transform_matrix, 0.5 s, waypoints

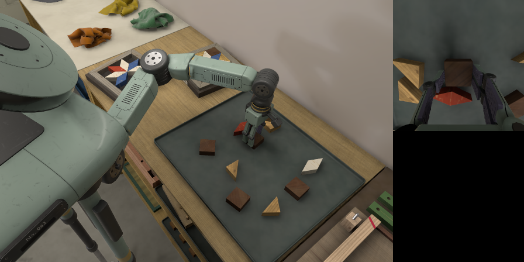R 663 -296 40, 0 0 -100, -97 23 0, 54. Base. Camera -35 -512 882, 54 36 -76, 55 -83 -1
matrix: -0.225 -0.974 0.004 0.663 -0.974 0.225 0.002 -0.296 -0.003 -0.004 -1.000 0.040; gripper: 0.054
base: 0.000 0.000 0.000

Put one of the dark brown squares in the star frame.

matrix: -0.121 -0.993 0.005 0.670 -0.993 0.121 0.002 -0.251 -0.003 -0.004 -1.000 0.099; gripper: 0.045
